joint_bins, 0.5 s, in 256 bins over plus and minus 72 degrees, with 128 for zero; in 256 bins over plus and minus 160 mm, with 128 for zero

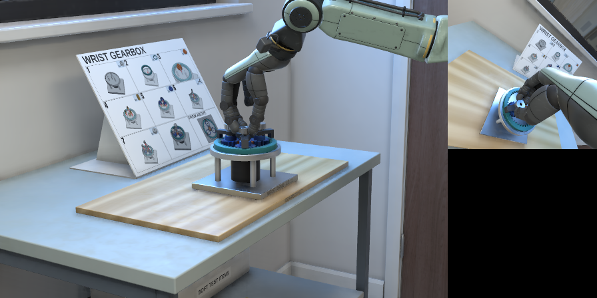R joints -30 -13 117 -22 -73 35, 455 149 146, 1 -1 -100, 100 -8 2, 16, tips 19 39 148, 31 74 150, 8 74 149, -14 51 68. Torso joints 820. Camera -421 1288 451, 62 -75 -24, -78 -63 -2

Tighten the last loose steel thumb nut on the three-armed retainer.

112 145 112 101 84 199 3 128 128 128 128 128 128 128 128 128 128 128 128 128
